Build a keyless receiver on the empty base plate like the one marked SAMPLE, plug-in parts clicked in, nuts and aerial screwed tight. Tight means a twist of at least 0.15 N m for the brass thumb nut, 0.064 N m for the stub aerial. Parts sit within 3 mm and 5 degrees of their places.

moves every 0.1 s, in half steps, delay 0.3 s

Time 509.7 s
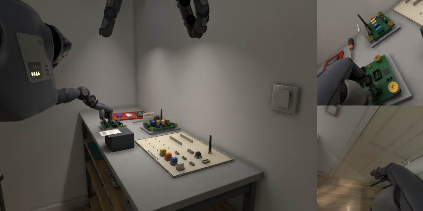C512 R493491322500600500600500505096t515488623i521606624m504606625r487607622l472604602e439475253 L426592539508600505415509448000t515458622i516446626m507455562r490457556l478458551e347543468

L494506498504500491500t506470484i508537478
L491506496507500488500
L492508497
L494512498500500500500
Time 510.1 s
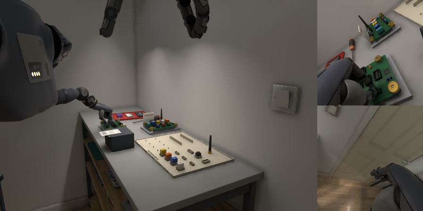C512 R493491322500600500600500505096t515488623i521606624m504606625r487607622l472604602e439475253 L426592539512599508415514448000t515458622i516446626m507455562r490457556l478458551e346544465

L496512499498500503500
hold
hold
L494504501
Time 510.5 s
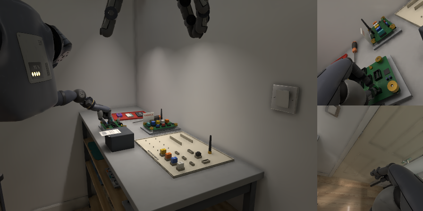C512 R493491322500600500600500505096t515488623i521606624m504606625r487607622l472604602e439475253 L426592538515598510416518449000t515457622i516445626m507455562r490457556l478458551e346544463

L494498501
L497498500
L497500500
L496508499
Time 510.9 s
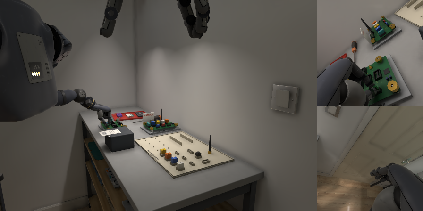C512 R493491322500600500600500505096t515488623i521606624m504606625r487607622l472604602e439475253 L425591538514599509416517449000t515458622i516445626m507455562r490457556l478458551e346544463

L496516499
Lt506471485i508538477
hold
hold
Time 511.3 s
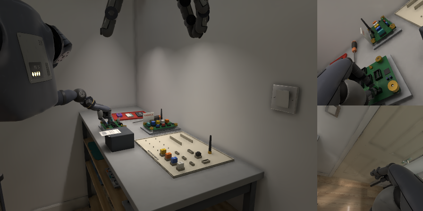C512 R493491322500600500600500505096t515488623i521606624m504606625r487607622l472604602e439475253 L425592539514599509416517449000t515458622i516445626m507455562r490457556l478458551e346544464

L494516498500500500500t506470484i509541474
L492518497501500498500t507468482i510542472
L492522497i510542473
L494526498500500500500t507470483
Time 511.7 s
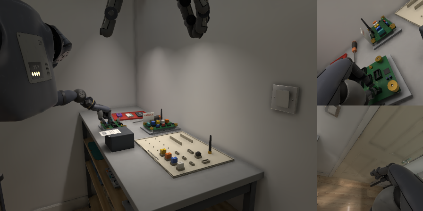C512 R493491322500600500600500505096t515488623i521606624m504606625r487607622l472604602e439475253 L425592539515598510416518449000t515458622i516445626m507455562r490457556l478458551e346544464

Lt507471484
hold
Lt506469482
L496520499
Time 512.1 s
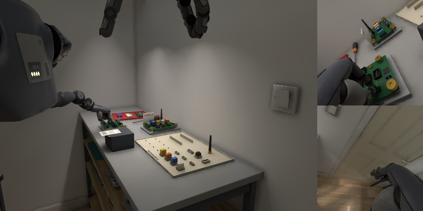C512 R493491322500600500600500505096t515488623i521606624m504606625r487607622l472604602e439475253 L425593538517598512416521449000t515455621i516444627m507455562r490457556l478458551e346544462

hold
L496524499498500499500t506470482i510546471
L493526500501500496500
L493526500
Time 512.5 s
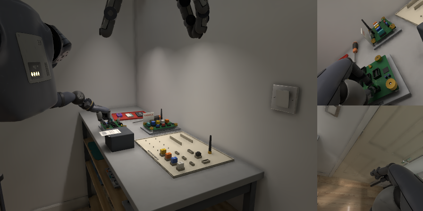C512 R493491322500600500600500505096t515488623i521606624m504606625r487607622l472604602e439475253 L425593538517598512416521449000t514454621i516443627m507455562r490457556l478458551e345544461

hold
hold
L497518500i510546471
L499512502497500500500t505474484i509545473
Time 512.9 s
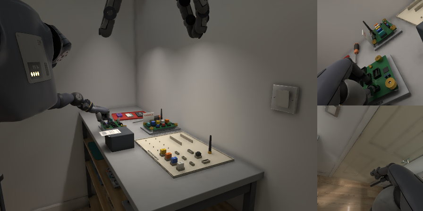C512 R493491322500600500600500505096t515488623i521606624m504606625r487607622l472604602e439475253 L424593538520597514417524450000t514452620i516441627m507455562r490457556l478458551e345545460

L500506503t505475486i509544475
L500502503t505475486i509542476
hold
Lt505475486i508541477
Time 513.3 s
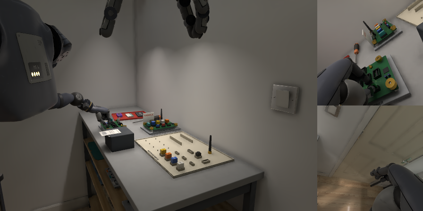C512 R493491322500600500600500505096t515488623i521606624m504606625r487607622l472604602e439475253 L425593538521597513417524450000t514453621i516442627m507455562r490457556l478458551e345544460

Li508540478
hold
Lt504478489i507537481l500500499
L502502501498500506500t503483492i506533485
L503502502496500509500t503486494i505529488
L502502504494500511500t503488495i504525490
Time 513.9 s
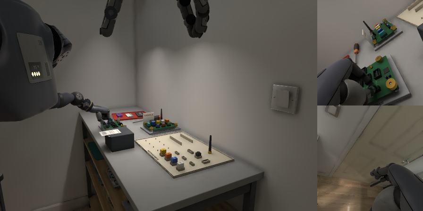C512 R493491322500600500600500505096t515488623i521606624m504606625r487607622l472604602e439475253 L425593538520597513417524450000t515454621i516442627m507455562r490457556l478458551e345544460

L502502504494500508500t503489495i504522491
L502502504496500505500t502489496i503520492
Lt502490496i503519493
Li503517494
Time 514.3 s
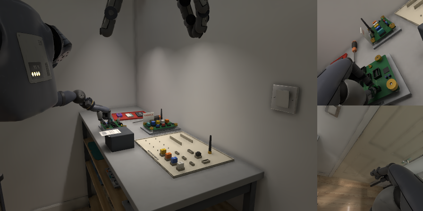C512 R493491322500600500600500505096t515488623i521606624m504606625r487607622l472604602e439475253 L425592538514598510416517449000t515456622i516443627m507455562r490457556l478458551e345544463

Lt502490496
Lt501492497i502514495
L502502501498500503500t501495499i502512497
L502502501496500505500t501497499i502510497m500500501l500500501
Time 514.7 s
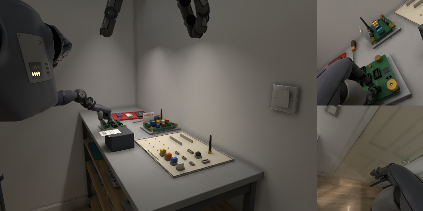C512 R493491322500600500600500505096t515488623i521606624m504606625r487607622l472604602e439475253 L425592538513599509416516449000t515457622i516443627m507455562r490457556l478458551e346543464

L503502502498500506500t501499500i502509498m500500502r500500501l501500501
L503502502498500506500t501499500i501508498m500500503r500501502l501501502
L502502501498500503500t500499500i500507498m500501503r500501503l501501503
Lt500499500i500506498m500501504r500501503
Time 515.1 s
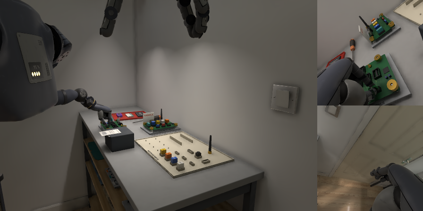C512 R493491323500600500600500505096t515488623i521606624m504606625r487607622l472604602e439475253 L425592539510599507415512448000t515459623i517444627m507455563r490457556l478458551e346543466

Lt501499500i501505499r500501503l500501503
Lm500500503r500501503
Li501503499m500500503l501501502
Lt500498500i500503499r500500502l501500502
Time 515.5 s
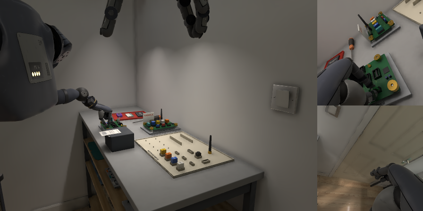C512 R493491323500600500600500505096t515488623i521606624m504606625r487607622l472604602e439475253 L426592539509599506415511448000t514462624i516447626m507456568r490459560l478460554e346543467

hold
Lm500500501l500500501
Lt500499499i500503499
L500500500t500499500i500501500
Lt500501500i500499500m500500499
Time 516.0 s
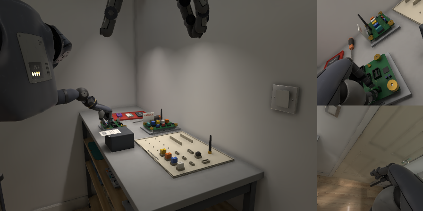C512 R493491323500600500600500505096t515488623i521606624m504606625r487607622l472604602e439475253 L426592539509599506415511448000t514462625i516446626m507456571r490459563l479460557e346543467

Lt500502500i500498500
Lt500504500i500497500
Lt500505500i499494500
Lt501503500i499491499m500500502r500500501l500500501
Lt501501500i499490497m500500503r500500502
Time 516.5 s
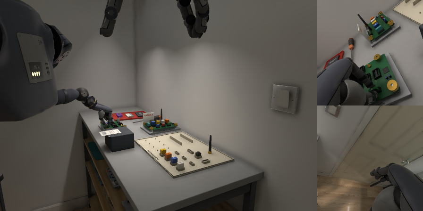C512 R493491323500600500600500505096t515488623i521606624m504606625r487607622l472604602e439475253 L426592539509599506415511448000t514465625i516446626m507456570r490459563l478461557e346543467

Li500495498l500500502
Li500499500m499500502
Lr500501501l501500501
hold
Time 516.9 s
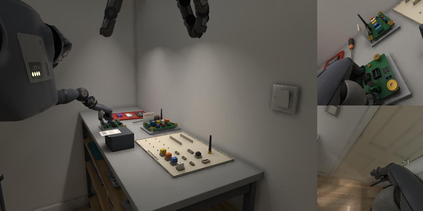C512 R493491323500600500600500505096t515488623i521606624m504606625r487607622l472604602e439475253 L426592539509599506415511448005t515468625i516438625m507456573r490459564l478461558e346543467

Li500501500
Li500501500
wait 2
L502492501496500505500
L503482500496498509500
L503480502494496511500
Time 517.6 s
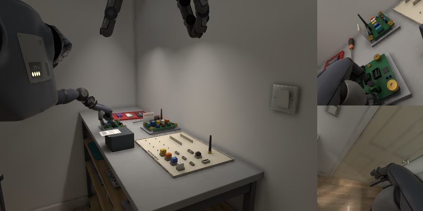C512 R493491323500600500600500505096t515488623i521606624m504606625r487607622l472604602e439475253 L426592539509599506415511448005t515467625i516439626m506457574r490460566l479461559e346543467

L503484502494494508500
L503490502496494505500
hold
hold
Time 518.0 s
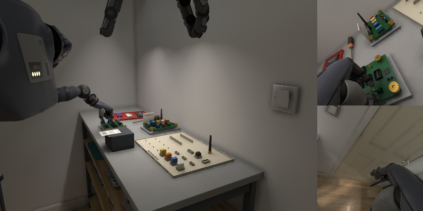C512 R493491323500600500600500505096t515488623i521606624m504606625r487607622l472604602e439475253 L426589539503600503416503446004t515467625i516439626m506457574r490460566l479461559e347541471

Lt500495500i500504500
Lt500494500i500505500
Lt500494500i501505500
Lt500495500i501506500
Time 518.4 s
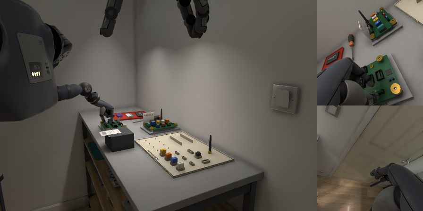C512 R493491323500600500600500505096t515488623i521606624m504606625r487607622l472604602e439475253 L426588539501600501417502444004t515467625i516439626m506457574r490460566l479461559e347541472

Lt500495500i501505500
L500504500t500496499i500505499
L500506500t501486495i502514495m500500498r500499498l500500499
L500508500t501484494i502516494m501500497r500500497l500500497
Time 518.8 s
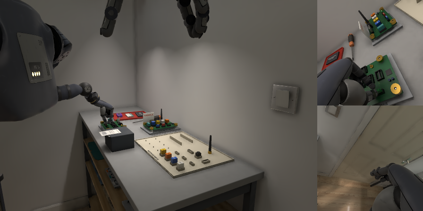C512 R493491323500600500600500505096t515488623i521606624m504606625r487607622l472604602e439475253 L426588539501600502417502444000t515460625i517446626m506457574r490460566l479461559e347541472

L500510500t500494498i501506498m501500497r500500497l501500497
L498512499t502486495i503514494m500500497r500500497
L497514500t501488496i502512495m500500497r500500497l500500498
Lt501492498i501508497m500500497r500499498
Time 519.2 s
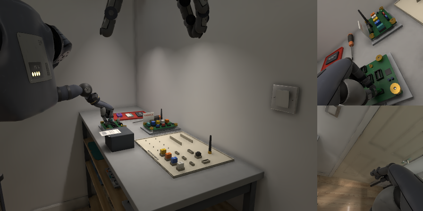C512 R493491323500600500600500505096t515488623i521606624m504606625r487607622l472604602e439475253 L426590539501600502417502444000t515458624i516448626m507456571r490460563l479461557e347542471

Lm500500499
Lm500500501r500499501
Lt501493497i501509497l500500501
Li501508497
L497514500
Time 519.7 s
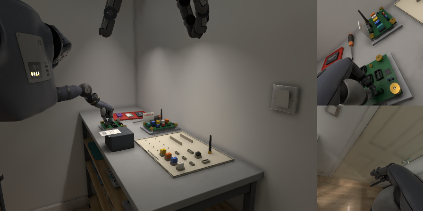C512 R493491322500600500600500505096t515488623i521606624m504606625r487607622l472604602e439475253 L426590539502600502417503444000t514457624i517448626m506456569r490459561l479460555e347542471

L497516498t501493498
L495520496m500500501
L494526498
L494526498
L494526498496500502500
hold
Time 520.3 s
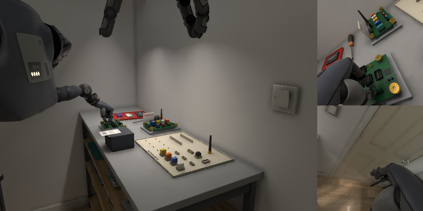C512 R493491322500600500600500505096t515488623i521606624m504606625r487607622l472604602e439475253 L426590539502600503417503445000t514456624i516447626m506456570r490459562l478460556e347542471

hold
L496528499
L494530498
L494532498
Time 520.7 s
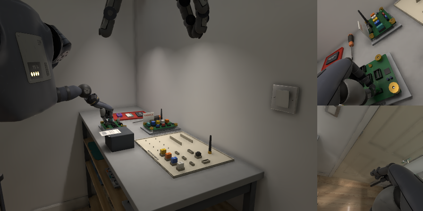C512 R493491322500600500600500505096t515488623i521606624m504606625r487607622l472604602e439475253 L426590539502600502417503445000t513455623i516447626m506456570r490459562l478460556e347542471

L494534498
L496530499
hold
hold
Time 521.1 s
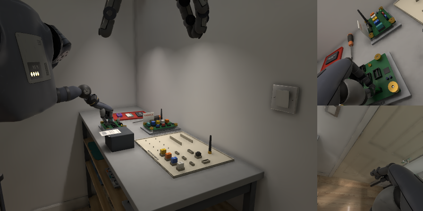C512 R493491322500600500600500505096t515488623i521606624m504606625r487607622l472604602e439475253 L426591538502600503417504445000t512454623i516446626m506456570r490459562l478460556e347542470

L497520500
L499508502
L499498502
L499488502
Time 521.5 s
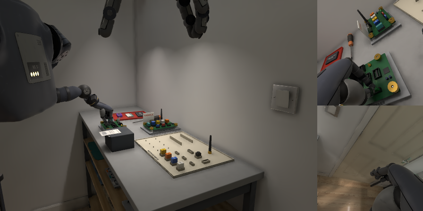C512 R493491322500600500600500505096t515488623i521606624m504606625r487607622l472604602e439475253 L426591538502600503417503444000t512454623i516445626m506456570r490459562l478460556e347542470

L498480499
L500478497
L498486499t504493497i502511496
L500496500t504491497i502512496m500500499
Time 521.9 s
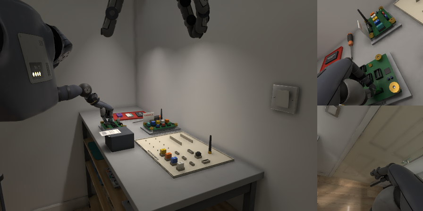C512 R493491323500600500600500505096t515488623i521606624m504606625r487607622l472604602e439475253 L426588539501600501417502444000t512456624i516447626m506456570r490459562l478460556e346541471

Lt503490497i502513496r500500499l501500499
Lt503489496i502514495m500500498
L500500500t504488496
Lt504495499i501503499l500499500
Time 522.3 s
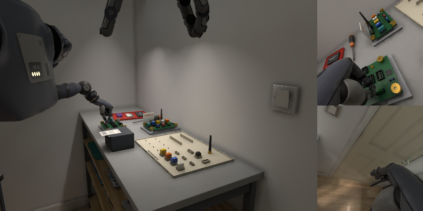C512 R493491323500600500600500505096t515488623i521606624m504606625r487607622l472604602e439475253 L425587538501600501417502444000t513456624i516447626m506456570r490459562l478460556e346540471

Lt502516503i499481503m500500502r500500501
Lt502538503i498465502m500500504r500500502l500500501
Lt501543501i499453498m500500505l500500502
Lt501541496i500467496m500501503r500500502
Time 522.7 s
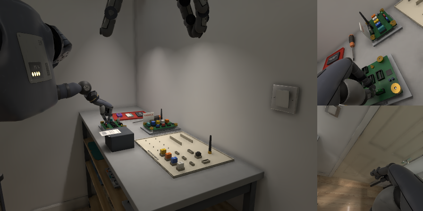C512 R493491323500600500600500505096t515488623i521606624m504606625r487607622l472604602e439475253 L425587538501600501417502444000t513457624i516446626m506456568r490459561l479460555e346540472

Li501480495m500500502r500500502l500500502
Lt500514497
Lt500505499i500496499r500500502
Lt500499500i499501500r500501502l501501502
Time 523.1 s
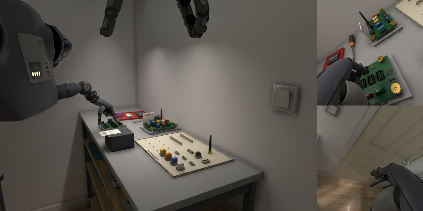C512 R493491323500600500600500505096t515488623i521606624m504606625r487607622l472604602e439475253 L426587538501600501417502444065t515508624i515398625m506457573r490459564l478460557e346540472

L499496504500508500500t500488501i499516501
L497490510500522500500t501486501i500517498e502492517
L496488515500530500500t500487498i500515493e510500520
L497490518500532500500t500489492i501514483e512498524
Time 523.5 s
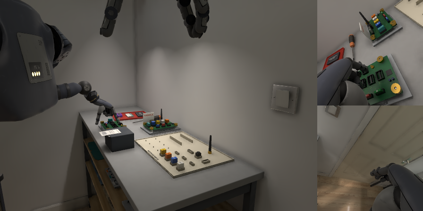C512 R493491323500600500600500505096t515488623i521606624m504606625r487607622l472604602e439475253 L425586539501600501416502447065t515508624i515400625m506457574r490460566l479461559e346540472

L497494518500534500500t500487484i501511486e510488530
L495496516500534500500t501490485i502510491e509484534
L495498516499534502500t501489490i501509498
L495498516499534502500t501489496i500505500
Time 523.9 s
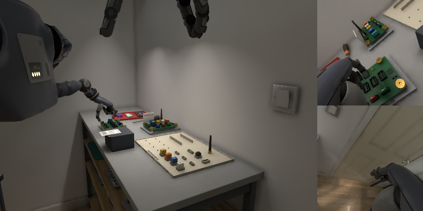C512 R493491323500600500600500505096t515488623i521606624m504606625r487607622l472604602e439475253 L425584542502600501405502469035t516490616i516423610m506457574r490460566l479461560e348538478

L497498518500532500500i500502500
L497498518500532500500t500498499i501505499m500500499r500500499l500500499
L497498518500534500500t500501500i500502500m500500501r499500500l499500500
L495500516500534500500t500501500m500500501l499500500
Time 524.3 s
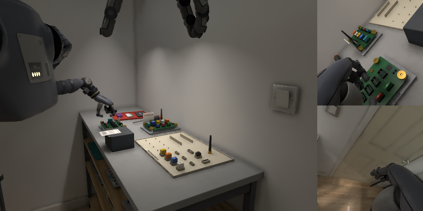C512 R493491323500600500600500505096t515488623i521606624m504606625r487607622l472604602e439475253 L424584546501600500400501494019t517477606i517430608m506457574r490460566l479461560e351535485

L496502515500534500500t500499500i500502500m500500501l500499500
L496502515500534500500t500492498i501508497m500500497r500499498l501499498
L497500518502534501500t500498499i500502499m500500499r501500500l501500500
L497502518502532501500t500499501i499497501m500500501
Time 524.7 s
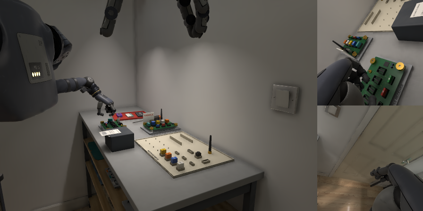C512 R493491323500600500600500505096t515488623i521606624m504606625r487607622l472604602e439475253 L423584549501600500402501520017t517477606i517432608m506457575r490460566l478461560e355533493

L495504516500532500500i499495502m500500502r500500501
L495504516499534502500
L498504516500534503500
L496506515502534501500
